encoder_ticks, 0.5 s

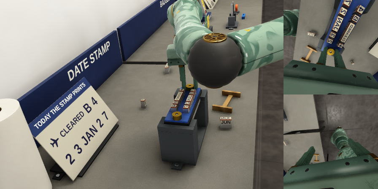R joints 141 39 -105 104 -94 120 -115, 388 -181 363, 0 -1 -100, -71 -71 1, 110. L joints 50 89 -41 125 130 -115 -148, 331 408 146, 0 0 -100, 68 73 0, 23. Torso joints 397. Base. Camera -256 892 535, 78 -42 -47, -54 -83 -14
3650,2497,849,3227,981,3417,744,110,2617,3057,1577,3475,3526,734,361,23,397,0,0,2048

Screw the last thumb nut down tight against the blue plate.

3650,2497,849,3227,981,3417,744,110,2617,3052,1575,3474,3530,727,362,36,397,0,0,2048
